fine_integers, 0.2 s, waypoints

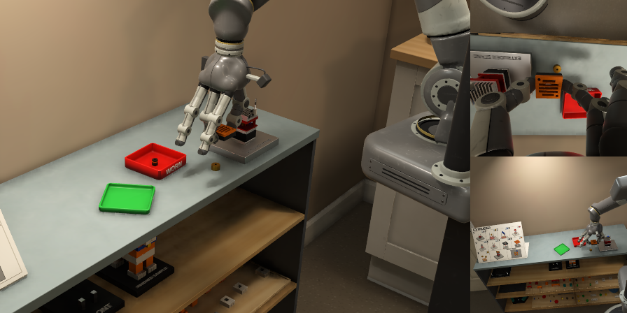R 408 326 87, 0 4 -100, -20 98 4, 38, tips 0 -32 176, 30 106 171, 0 29 178, -30 106 171. Camera -645 1317 757, 64 -63 -45, -68 -73 6
40775,32576,8661,-3078,31241,573,3785,0,-3192,17588,3034,10620,17081,0,2923,17778,-3034,10612,17087

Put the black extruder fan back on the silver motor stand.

42916,26435,14808,-3073,31284,533,2286,0,-2769,17511,3034,10281,17210,0,2157,17591,-3034,10141,17328
